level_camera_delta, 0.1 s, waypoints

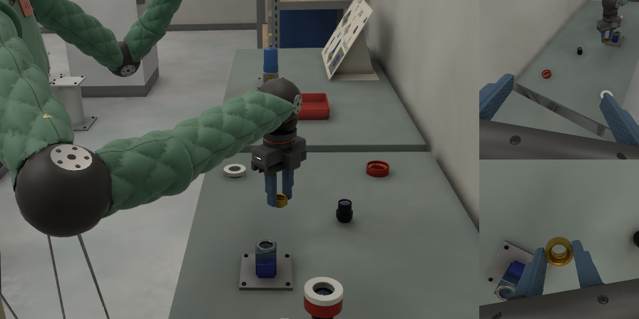R 65 572 1054, 1 100 1, 75 -1 66, 33. L -7 211 1644, 49 49 -72, -86 38 -33, 110. Camera 672, -1 42 91, 100 3 0

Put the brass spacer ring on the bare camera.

R479484434499434500490 L500500500500500500500
